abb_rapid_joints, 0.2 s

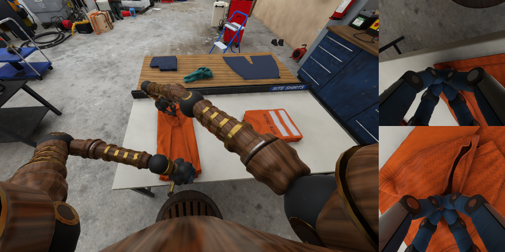R joints -21 77 -111 24 84 -90 -43, 781 67 47, 1 -47 -88, -2 88 -47, 4, tips 0 -10 180, 12 2 180, 0 14 180, -12 2 180. L joints 46 66 -132 142 32 -59 41, 292 -33 43, 1 -50 -87, -36 81 -47, 0, tips 0 11 179, 8 1 180, -1 -8 181, -14 -2 178. Torso joints 393. Base. Head -5 55. Camera 109 -3 806, 57 -5 -82, -9 -100 0
T_ROB_R: MoveAbsJ [-21.1,77.0,-111.5,24.1,84.4,-89.7,-42.5], vmax, fine, tool0;
T_ROB_R: g_MoveTo 4.1;
T_ROB_R: Set_thumb [0.0,-9.8,179.7];
T_ROB_R: Set_index [11.8,1.7,179.6];
T_ROB_R: Set_middle [0.4,13.8,180.3];
T_ROB_R: Set_ring [-12.4,2.0,180.1];
T_ROB_L: MoveAbsJ [46.2,66.0,-132.5,142.3,31.8,-58.7,41.4], vmax, fine, tool0;
T_ROB_L: g_MoveTo 0.0;
T_ROB_L: Set_thumb [0.0,11.0,179.0];
T_ROB_L: Set_index [8.2,0.8,179.6];
T_ROB_L: Set_middle [-0.9,-8.4,181.0];
T_ROB_L: Set_ring [-13.7,-1.6,178.0];
Set_torso [392.8];
Set_base [0.0,0.0,0.0];
Set_head [-5.0,54.9];

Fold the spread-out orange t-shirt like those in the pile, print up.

T_ROB_R: MoveAbsJ [-20.9,77.0,-111.1,24.5,84.5,-89.4,-42.3], vmax, fine, tool0;
T_ROB_R: g_MoveTo 0.0;
T_ROB_R: Set_thumb [0.0,23.5,155.6];
T_ROB_R: Set_index [-30.2,0.1,143.3];
T_ROB_R: Set_middle [0.5,-30.9,142.6];
T_ROB_R: Set_ring [32.7,0.2,142.6];
T_ROB_L: MoveAbsJ [47.2,66.5,-133.5,142.4,31.4,-57.9,41.0], vmax, fine, tool0;
T_ROB_L: Set_thumb [0.0,-20.0,155.7];
T_ROB_L: Set_index [-34.3,-0.1,141.8];
T_ROB_L: Set_middle [0.2,38.7,141.0];
T_ROB_L: Set_ring [26.8,-0.2,145.8];
Set_head [-5.1,55.0];
